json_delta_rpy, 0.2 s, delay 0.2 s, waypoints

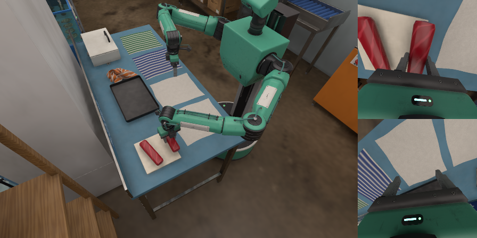R 490 -156 194, -1 0 -100, 32 95 0, 97. L 705 206 58, 0 -1 -100, -100 0 0, 45. Base. Camera 909 715 967, -27 -53 -80, -88 47 -1

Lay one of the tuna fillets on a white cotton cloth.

{"right": {"position": {"x": 13.8, "y": 15.3, "z": -15.0}, "rotation": {"roll": 0.1, "pitch": -0.5, "yaw": -15.6}, "grip": 0.80}, "left": {"position": {"x": -54.1, "y": -16.5, "z": 10.0}, "rotation": {"roll": 0.0, "pitch": -0.3, "yaw": 0.3}, "grip": 0.40}, "base": {"forward": 0.0, "left": -0.4, "turn_left": 0.0}}
